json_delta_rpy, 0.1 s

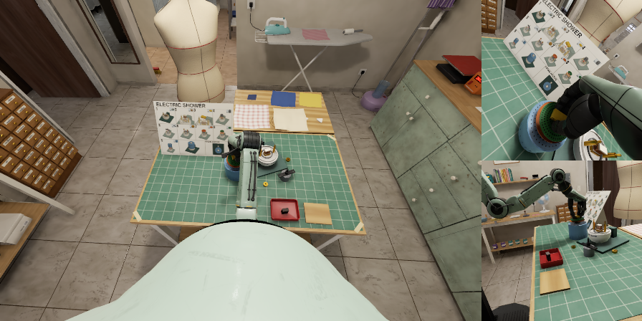R 661 55 1005, 0 0 -100, 93 36 0, 20, tips 20 34 149, 31 73 151, 8 73 151, -13 49 80. Camera 102 3 1750, 58 3 -81, 5 -100 0

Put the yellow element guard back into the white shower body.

{"arm": {"position": {"x": -0.8, "y": 0.1, "z": 1.5}, "grip": 0.04, "thumb": {"thumb_x": 0.9, "thumb_y": 1.3, "thumb_z": 0.0}, "ring": {"ring_x": 0.0, "ring_y": 0.0, "ring_z": -1.0}}}
